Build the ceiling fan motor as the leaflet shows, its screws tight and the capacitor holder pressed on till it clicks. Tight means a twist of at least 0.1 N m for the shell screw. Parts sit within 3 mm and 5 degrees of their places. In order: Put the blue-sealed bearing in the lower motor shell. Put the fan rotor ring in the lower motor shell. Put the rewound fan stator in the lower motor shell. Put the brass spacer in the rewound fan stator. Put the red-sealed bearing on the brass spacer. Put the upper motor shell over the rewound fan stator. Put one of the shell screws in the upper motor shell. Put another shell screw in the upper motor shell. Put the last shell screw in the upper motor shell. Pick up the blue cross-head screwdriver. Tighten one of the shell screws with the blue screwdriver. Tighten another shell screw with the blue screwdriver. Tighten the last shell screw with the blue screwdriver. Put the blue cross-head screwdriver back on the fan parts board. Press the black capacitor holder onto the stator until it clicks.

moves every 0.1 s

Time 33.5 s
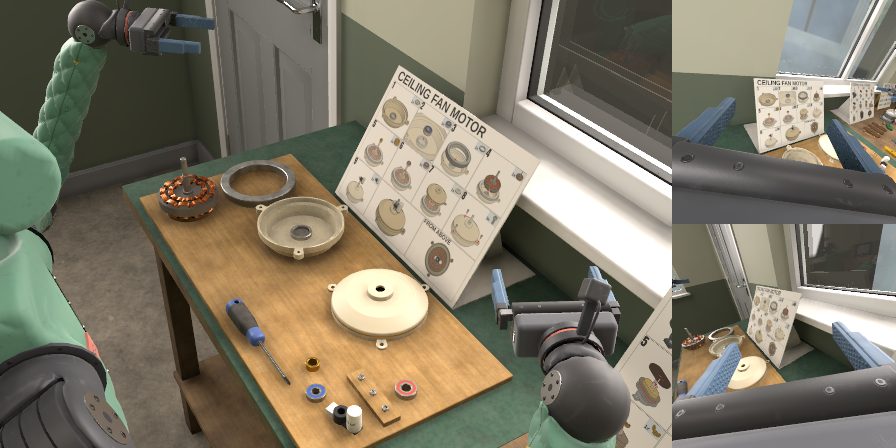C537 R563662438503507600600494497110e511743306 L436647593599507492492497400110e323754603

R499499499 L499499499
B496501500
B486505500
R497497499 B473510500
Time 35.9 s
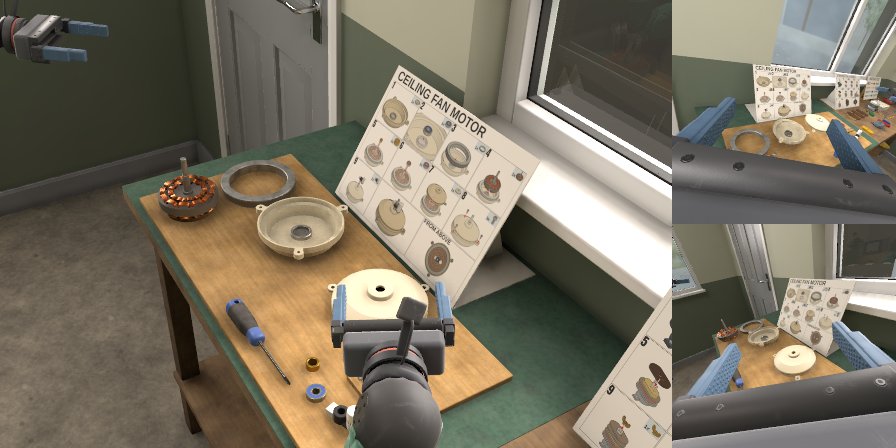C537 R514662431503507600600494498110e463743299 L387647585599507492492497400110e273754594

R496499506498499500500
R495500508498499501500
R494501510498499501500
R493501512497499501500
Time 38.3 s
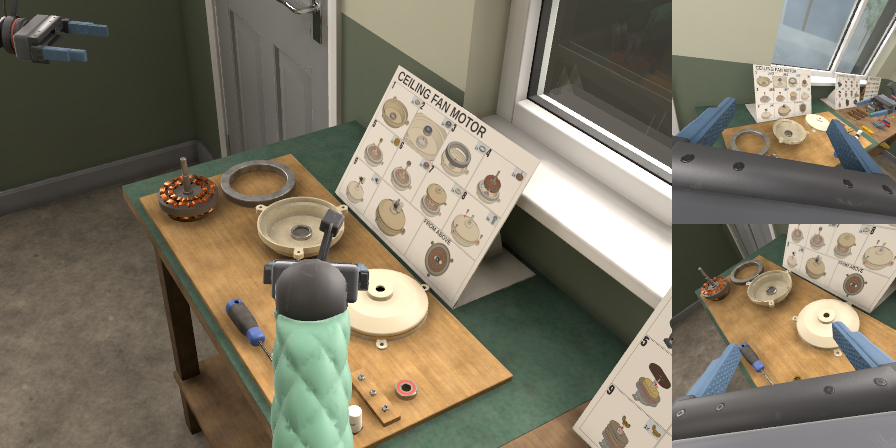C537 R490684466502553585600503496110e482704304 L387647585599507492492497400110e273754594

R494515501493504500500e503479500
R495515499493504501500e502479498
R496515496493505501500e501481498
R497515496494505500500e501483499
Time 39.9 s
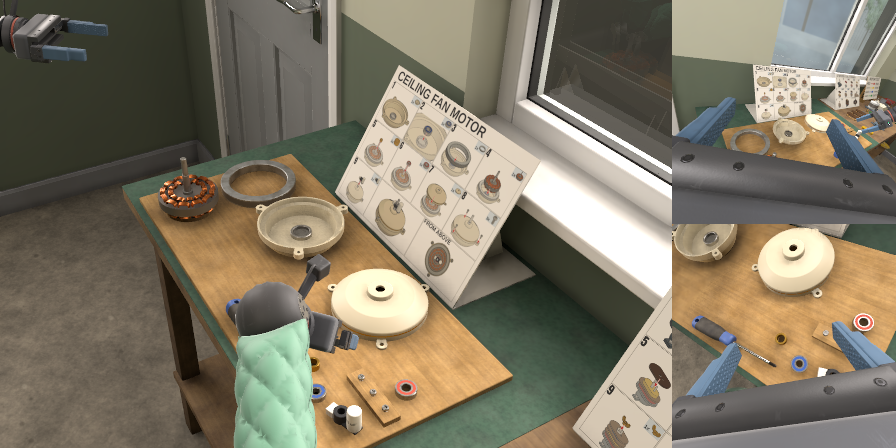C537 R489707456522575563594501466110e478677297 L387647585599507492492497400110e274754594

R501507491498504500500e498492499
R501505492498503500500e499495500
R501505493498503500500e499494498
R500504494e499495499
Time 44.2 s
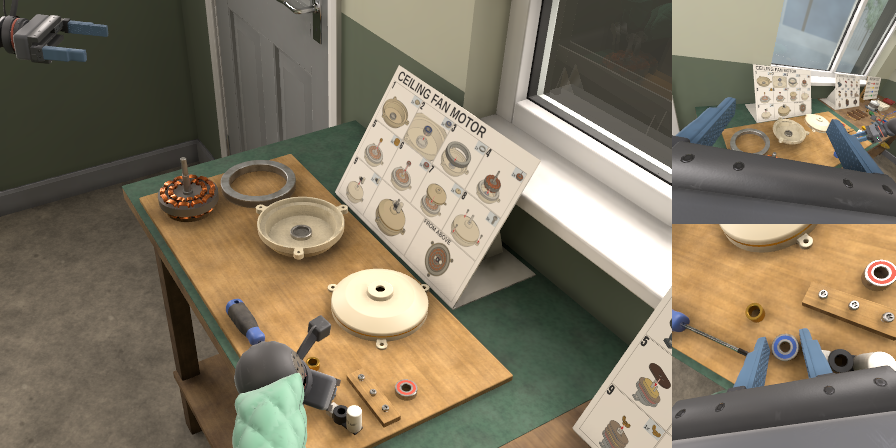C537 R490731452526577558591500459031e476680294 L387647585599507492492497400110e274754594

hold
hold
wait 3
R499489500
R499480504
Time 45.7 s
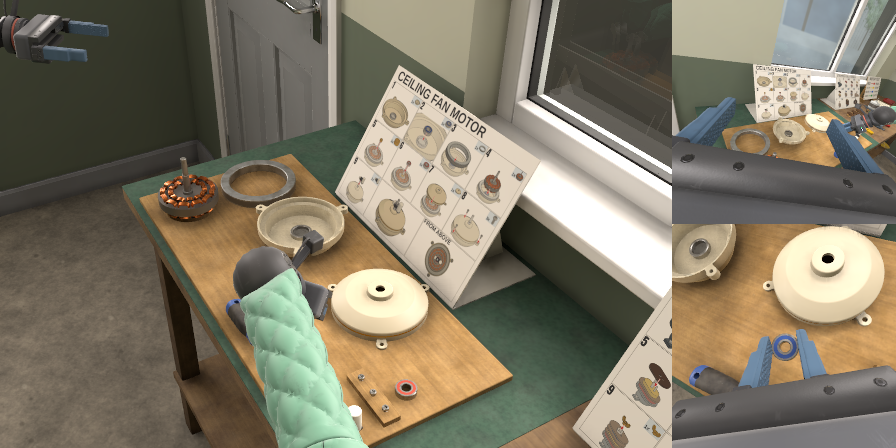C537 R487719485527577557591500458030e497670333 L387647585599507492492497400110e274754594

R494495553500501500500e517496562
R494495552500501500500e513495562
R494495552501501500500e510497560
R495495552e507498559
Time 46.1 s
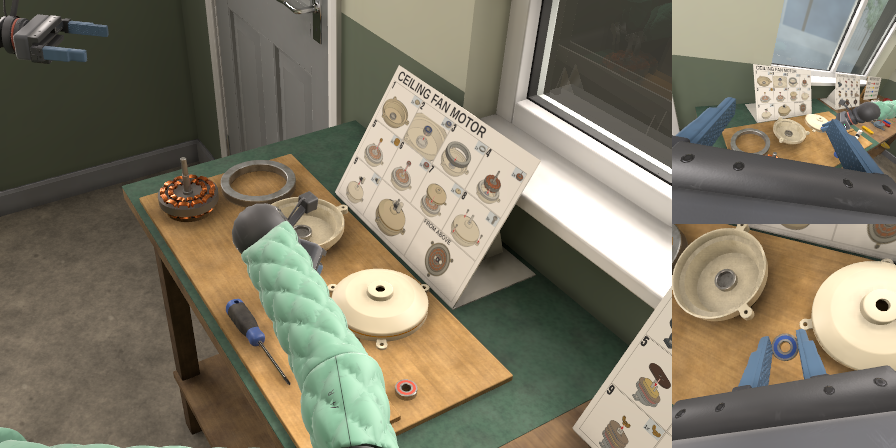C537 R484718512528577557590500456030e503667359 L387647585599507492492497400110e274754594

R495495552501501500500e504498561
R494494554e502500561
R494494553500501499500e499499560
R494496552e497500557
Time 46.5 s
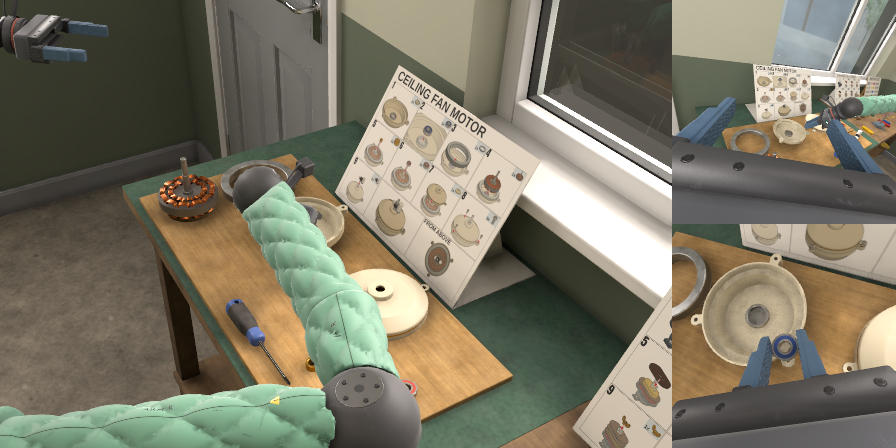C537 R483717533528577557589500455030e504665384 L387647585599507492492497400110e274754594

R495506548501501500500e496506552
R496515539501501500500
R498520523
R499519508
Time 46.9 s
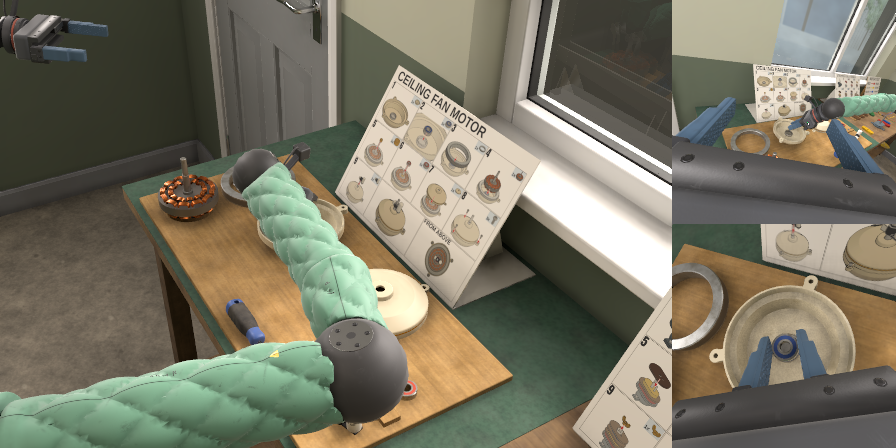C537 R481722553529577556589500454030e502668401 L387647586599507492492497400110e274753594

R500511499
hold
hold
hold
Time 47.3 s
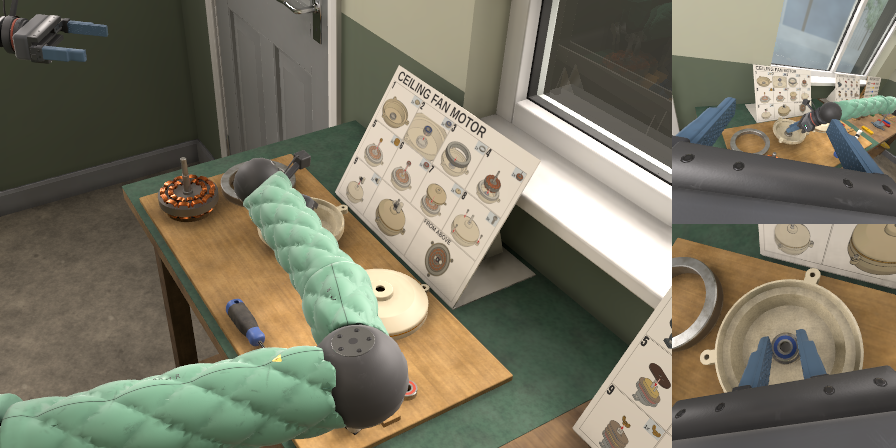C537 R481725553529577557589500454030e502670402 L386647585599507492492497400110e274753594

R500503500
R500508500
R499509500
R499506499
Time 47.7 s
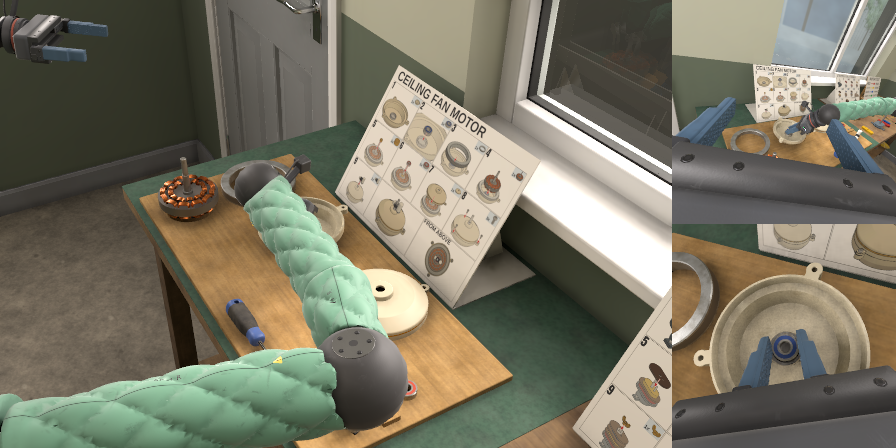C537 R481728554529577557589500454030e502672402 L387647585599507492492497400110e274753594

R499503499
R500502499
hold
hold
R500499499
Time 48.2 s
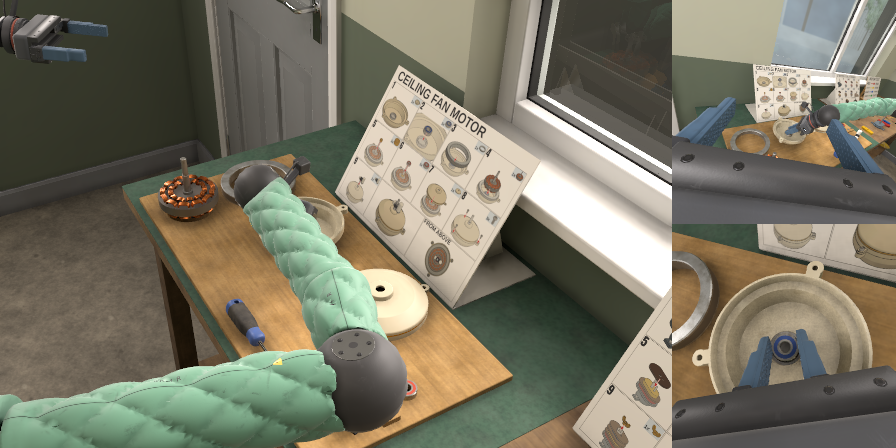C537 R480729553529577557589500454030e502673402 L386647585599507492492497400110e274753594

R500496499e499497504
R500493499
R500491499
R499493498
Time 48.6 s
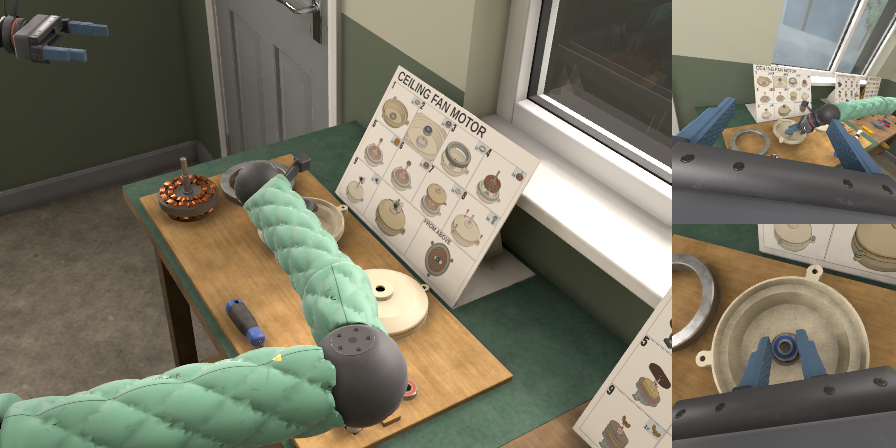C537 R481727554529577557589500454030e502671402 L387647585599507492492497400110e274753594

hold
R500498499
hold
R500499499
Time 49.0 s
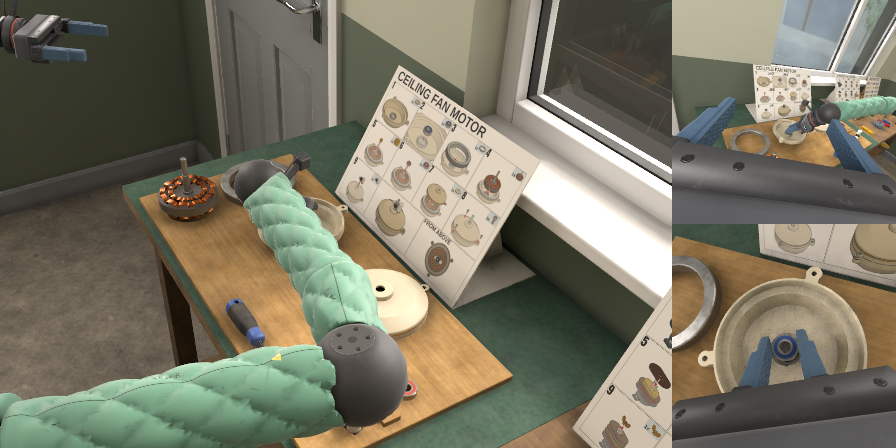C537 R481726554529577557589500454030e502670402 L387647585599507492492497400110e274753594

R500501499
R500504499
R500506499
R500505498
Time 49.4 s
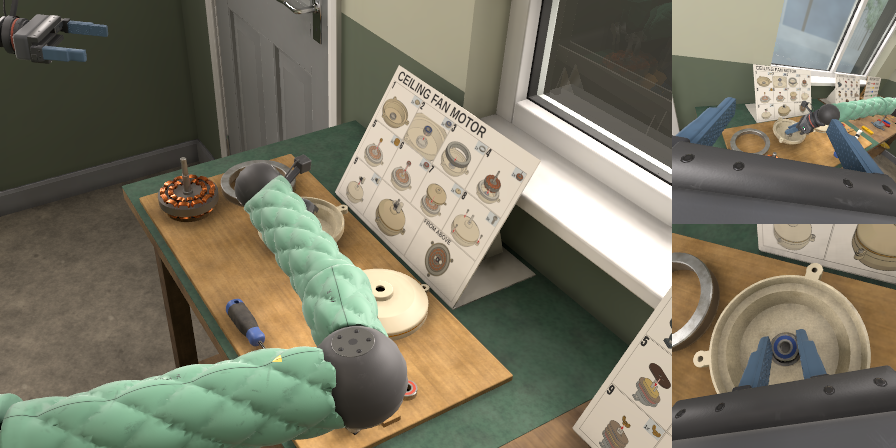C537 R481728554529577557589500454030e502672402 L386647585599507492492497400110e274753594

R500503498
hold
hold
R501499499
R500496499
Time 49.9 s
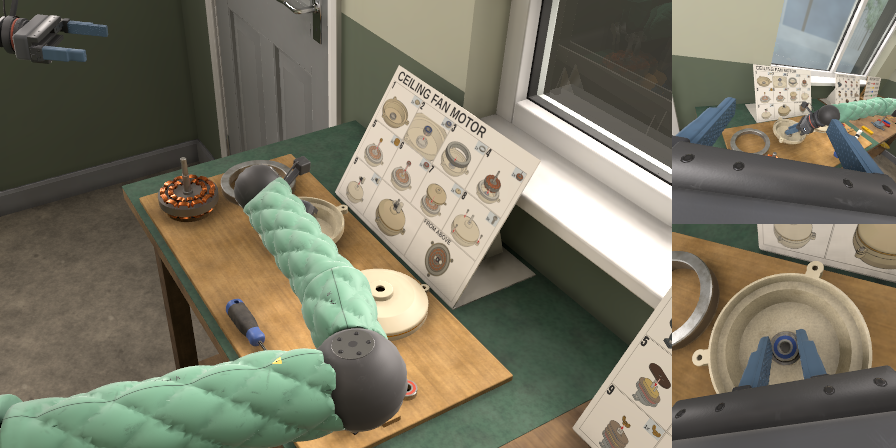C537 R481729553529577557589500454030e502672402 L386647585599507492492497400110e274753594

R500493499
R500491499
hold
hold
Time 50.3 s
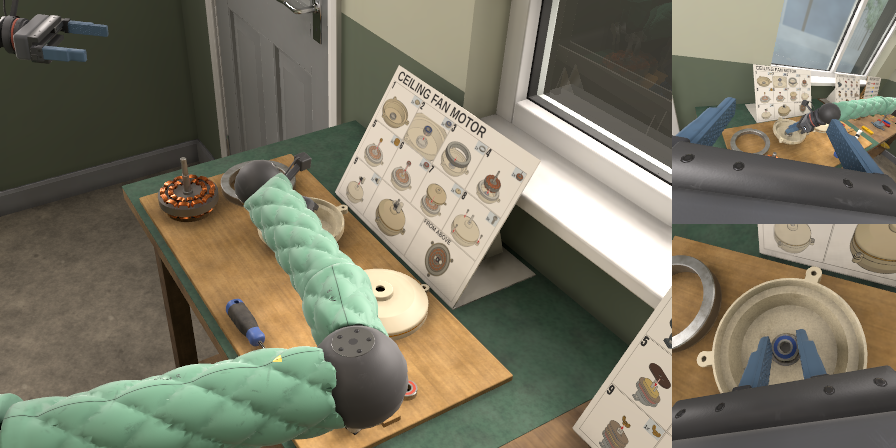C537 R481727554529577557589500454030e502671402 L387647585599507492492497400110e274753594

hold
R500498499
hold
R499500498500500499500
R498503498
R498505499
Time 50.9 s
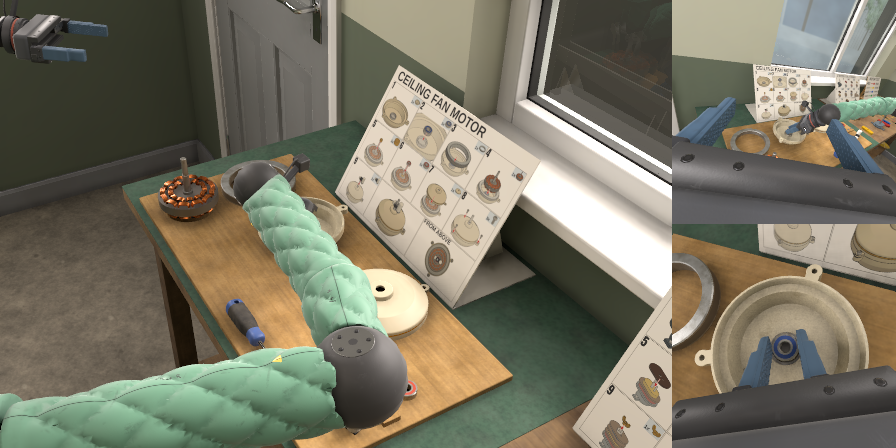C537 R481728553530577556589499454030e502671402 L386647585599507492492497400110e274753594

R499505499
hold
R500501498
R500501498500500500500
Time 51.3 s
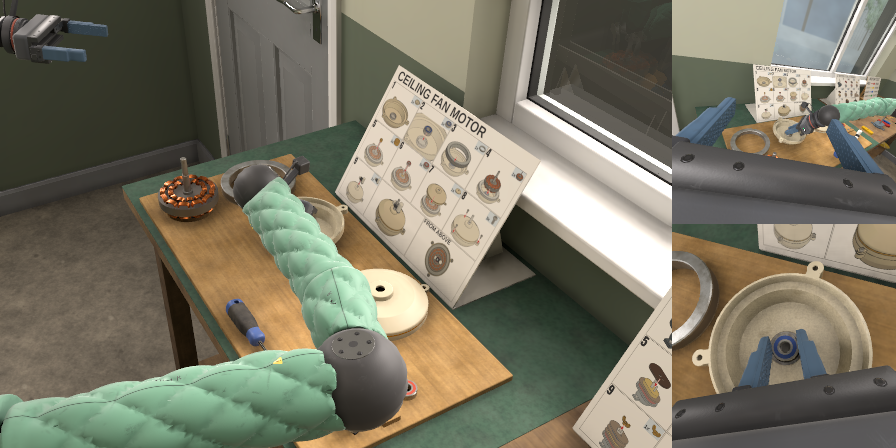C537 R480729554530577557589500454030e502673402 L386647585599507492492497400110e274753594

hold
hold
R500498499e499499505
R500495499e499496504
R499493499
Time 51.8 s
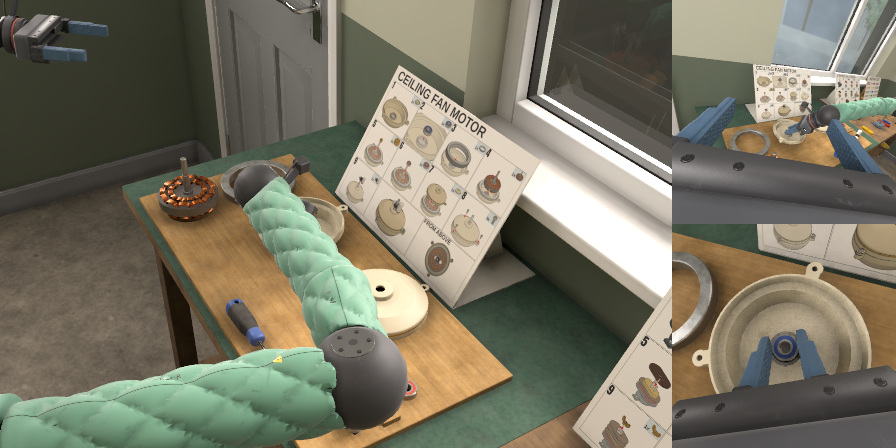C537 R481728554530577557589499454030e502671402 L387647585599507492492497400110e274753594

R499492498
R499494498
hold
R500498499
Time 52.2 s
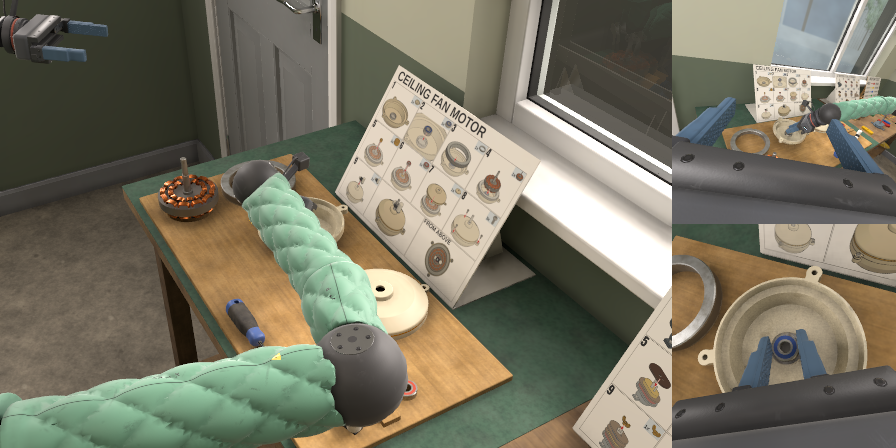C537 R480726553530577557589499454030e502670402 L386647585599507492492497400110e274753594

hold
hold
R499501499
R499504499
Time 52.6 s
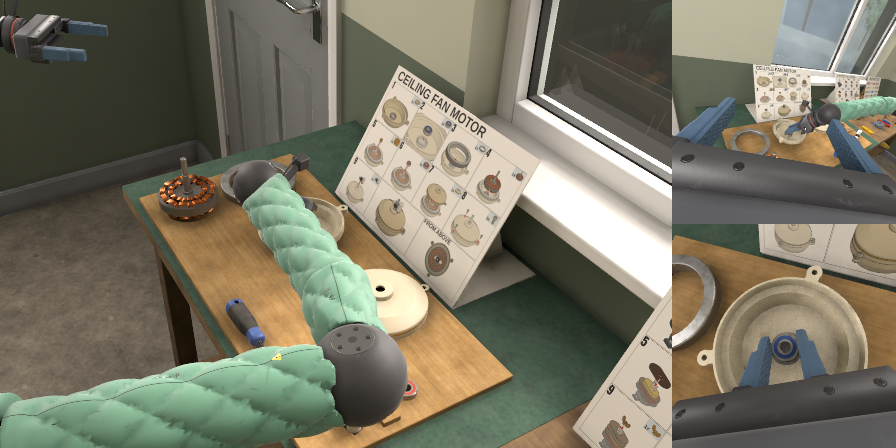C537 R480727553530577557589499454030e502671402 L386647585599507492492497400110e274753594

R500505499
R500503499
R500501499
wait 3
R499500499500500500511
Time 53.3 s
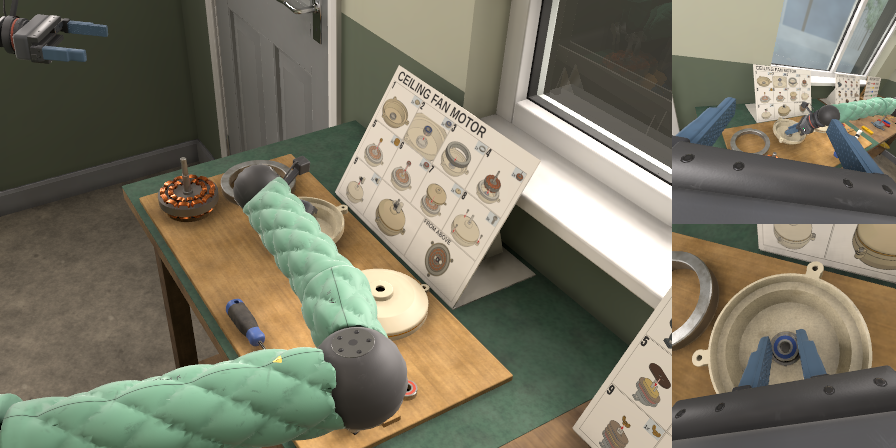C537 R481729554530577557589499454030e502672402 L386647585599507492492497400110e274753594

hold
hold
hold
hold
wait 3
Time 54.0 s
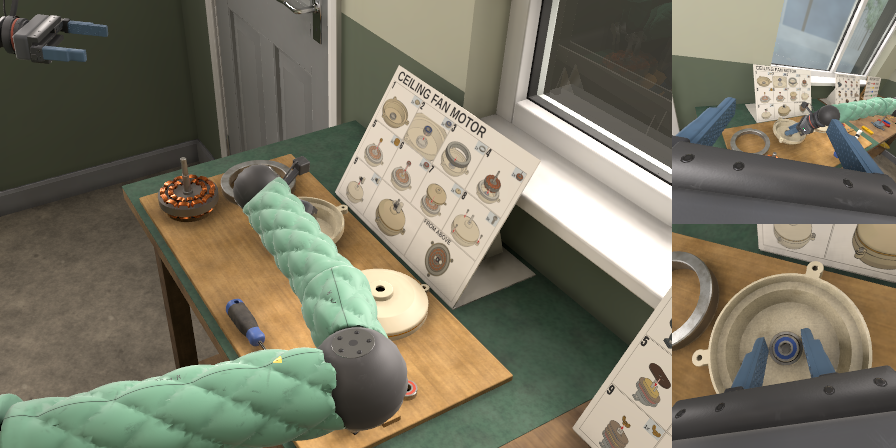C537 R480729554530577557589500454041e502672402 L387647585599507492492497400110e274753594

R500491499
R500481497500501500500
R501470488500504500500e499485496
R502467477500506500496e500481486
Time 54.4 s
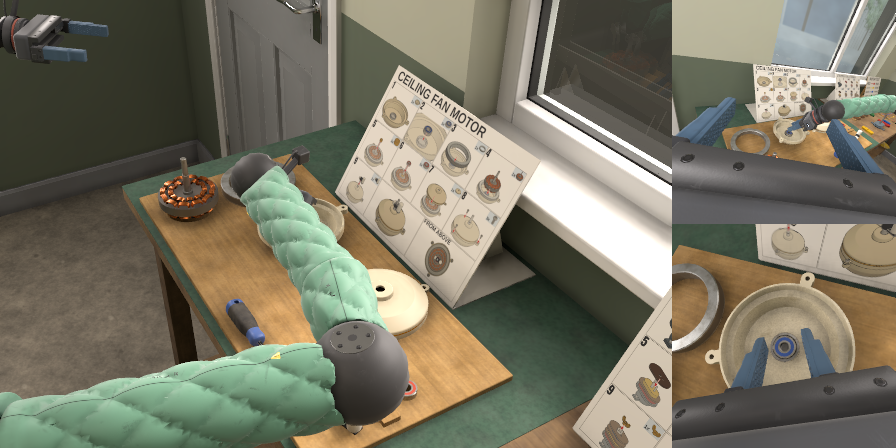C537 R481720551532577556587500451041e502668401 L387647585599507492492497400110e274753594

R503476462500506500500e502487474
R505489450500506500500e504496462
R506496445500506500500e504501457
R506498444500506500500e503503454
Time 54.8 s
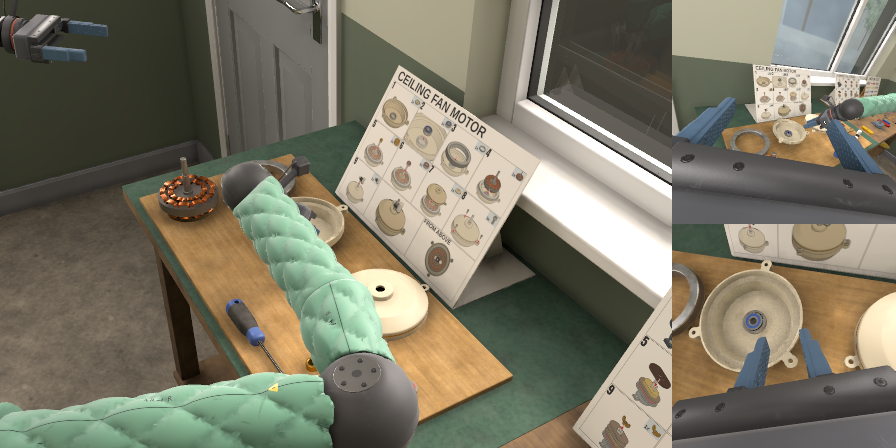C537 R483716530537576553582500443037e503664384 L387647585599507492492497400110e274753594

R505498445500506500500e501502454
R505498444500507500500e499502454
R505498445500506501500e497503453
R505499444499506501500e495503452
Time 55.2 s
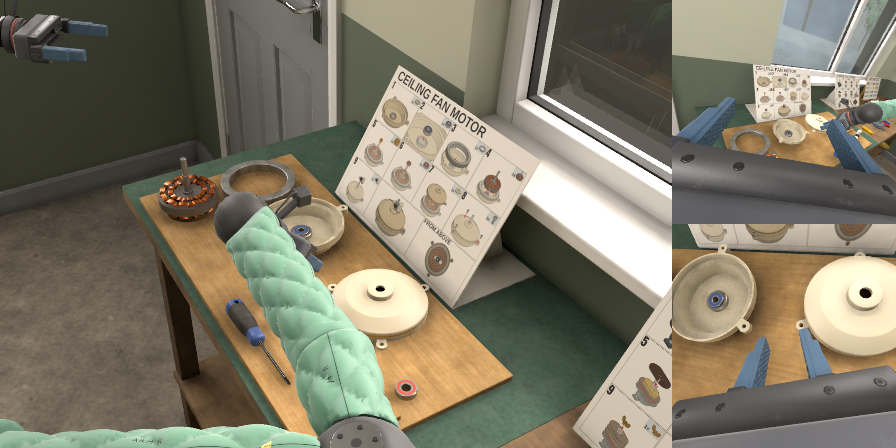C537 R485715507541576550577500436037e503664363 L386647585599507492492497400110e274754594

R505498444499506500500e493503452
R505498444500506500500e490504452
R505498445500506500500e489506449
R505499445500506500500e486506450
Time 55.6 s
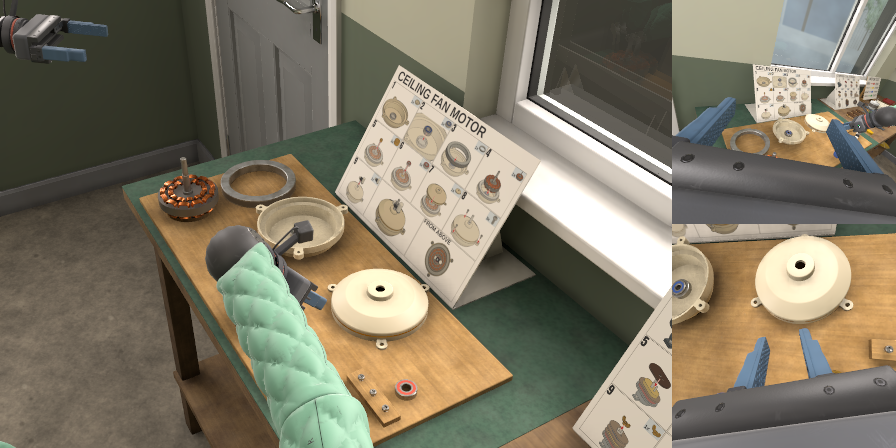C537 R487715486545576546572500430037e498665340 L386647585599507492492497400110e274754594

R505502447500506500500e485509451
R504506453499506500500e486509458
R503512469
R501516486
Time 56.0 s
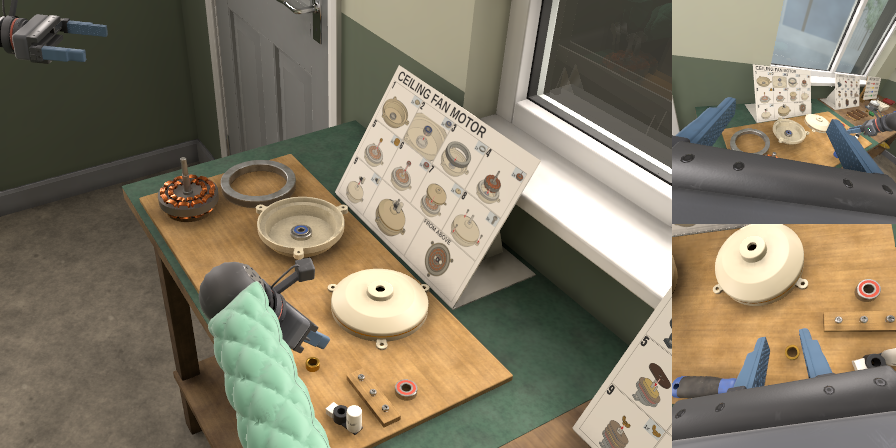C537 R489719467548577543566500425037e492669322 L386647585599507492492497400110e274754594

R500511496
hold
hold
hold
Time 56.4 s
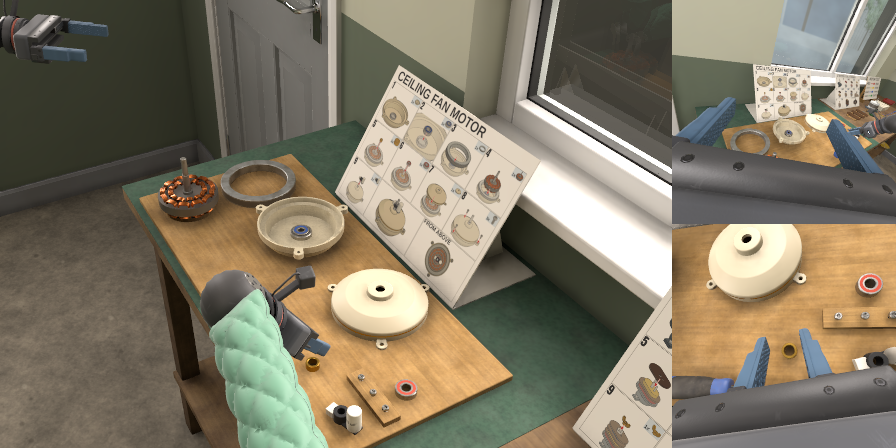C537 R489721466548577542566499425037e492671321 L387647585599507492492497400110e274754594

hold
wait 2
L501499498
L504499497
L506499497499501501500
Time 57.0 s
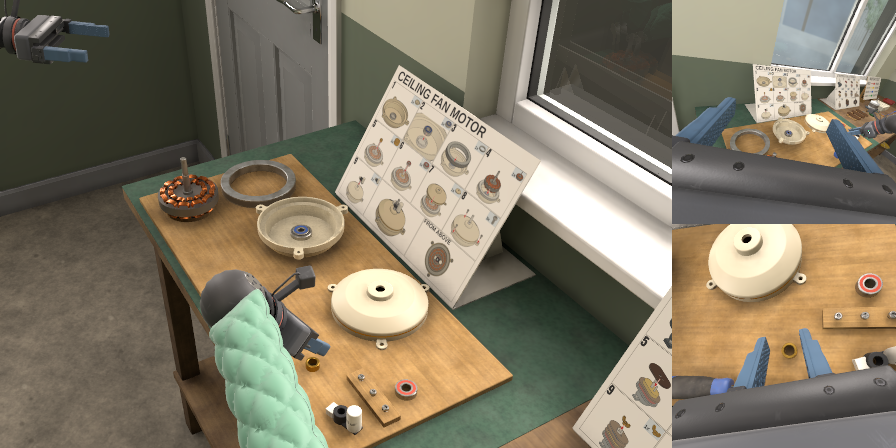C537 R489721466548577542566499425037e492671321 L387647585599507492492497400110e274754594

L507499497e506497504
L509500496499501501500e509498504
L512501496498501502500e509497504
L513500496498501502500e509495505
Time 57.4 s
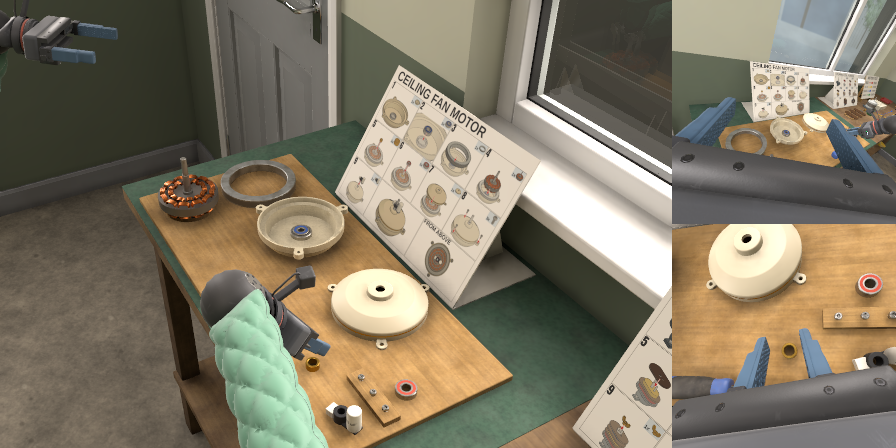C537 R489721467548577542566499425037e492671321 L392648584599509490491495401110e277752596

L514501495498501502500e510495506
L517502493498502503500e511494507
L518502493498502503500e512493507
L520502492498501503500e513493507
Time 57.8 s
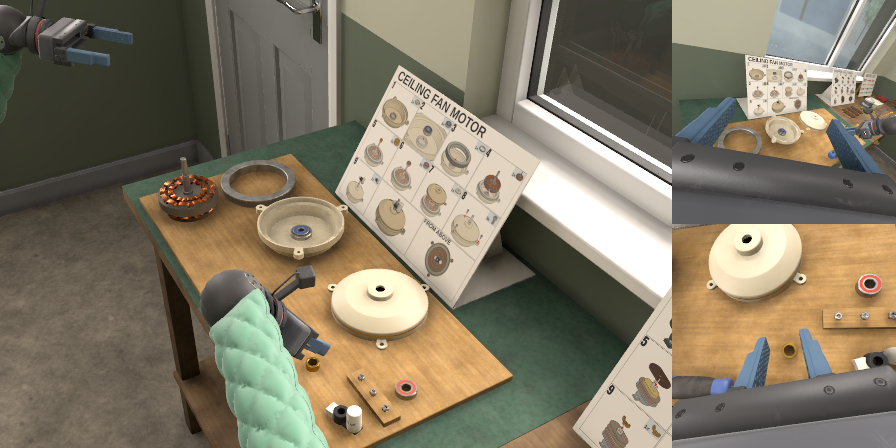C537 R489721467548577542566499425037e492670321 L399649582598513487489491401110e281749598

L521503492498501503500e514492508
L522503491498502504500e515490508
L523504490497502504500e516490508
L524504490497501505500e516488509
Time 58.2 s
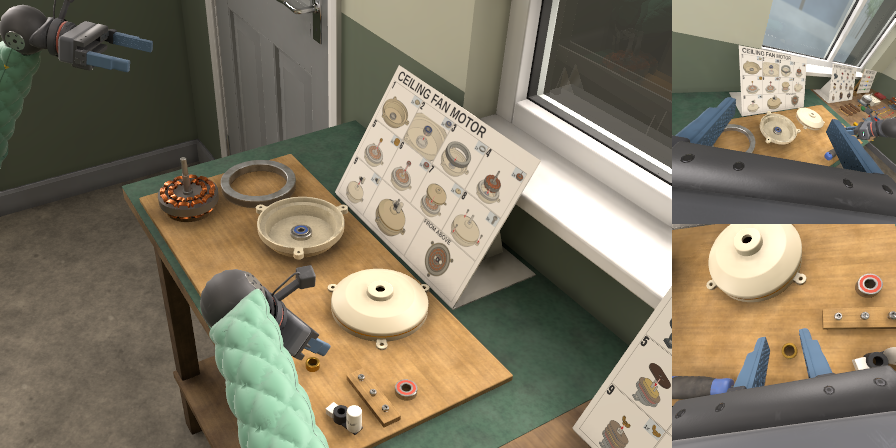C537 R489721467548577542566499425037e492670321 L407651580597517485487488402110e287745602

L526506489498501505500e517487509
L526506489498501505500e517487509
L526507488498501505500e518486508
L526508488498500506500e517485509
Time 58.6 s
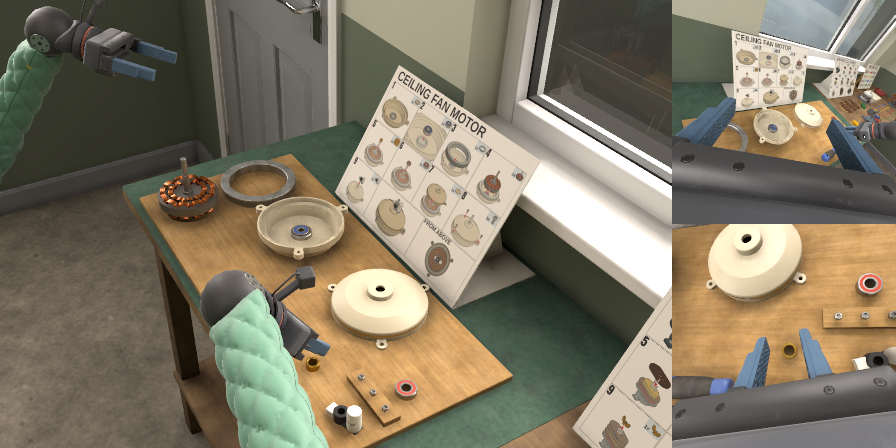C537 R489721466548577542566499425037e492671321 L419655576596524483487483402110e293739606

L526508488498500506500e516483509
L526510488499500506500e517484508
L525511488499499507500e517483508
L525512488499499507500e518482507
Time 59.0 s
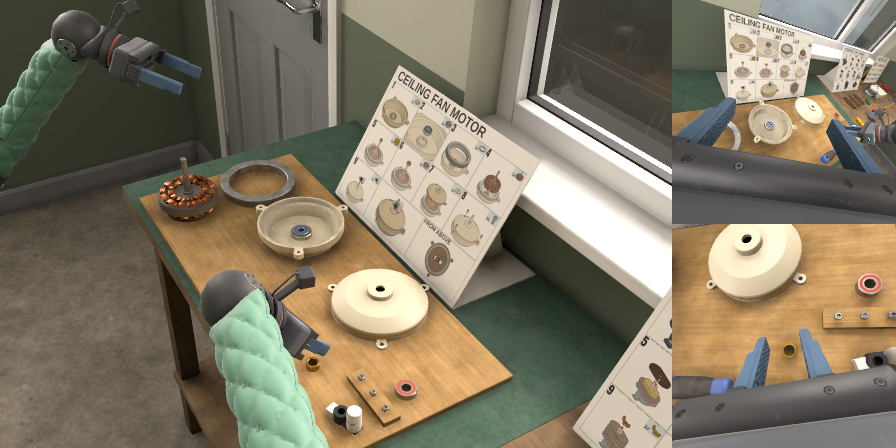C537 R489721466548577542566499425037e492671321 L432660570592534482489479403110e299731609

L525512490499498507500e517481507
L524514491499498507500e515481507
L522515492500498507500e515481506
L521516493500497507500e514480506
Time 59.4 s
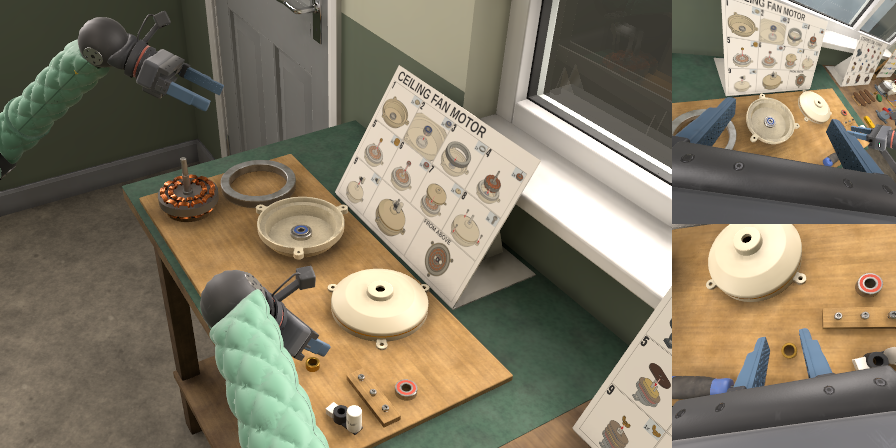C537 R489721466548577542566499425037e492671321 L442666567589542484494477403110e305722613

L519515495500496507500e514479505
L518517496501496508500e511479506
L517518498501496507500e512479504
L515518500501495507500e510480504
